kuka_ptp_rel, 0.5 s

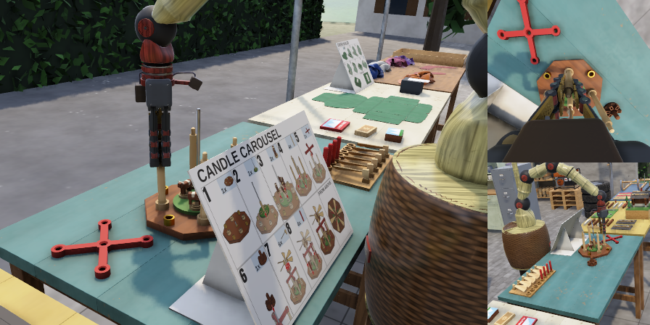R joints 9 23 41 69 1 47 -33, 665 -93 151, 0 1 -100, 41 -91 -1, 16. Torso joints 322. Base. Camera 352 740 500, 13 -92 -38, -99 -16 5

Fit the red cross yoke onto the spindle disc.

PTP_REL {A1 -0.02, A2 -0.45, A3 -0.05, A4 0.32, A5 -0.11, A6 0.16, A7 0.09}
GRIP(28.9)
